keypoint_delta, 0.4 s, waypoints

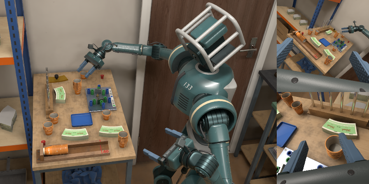R -234 1136 1696, -61 55 -57, -71 -5 70, 60. L 132 892 919, -70 20 69, 66 -20 73, 110. Base. Camera 1287, 4 59 80, 100 -7 0

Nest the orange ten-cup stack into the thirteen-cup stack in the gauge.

R501523522483477493491486500 L500500500 B500500500
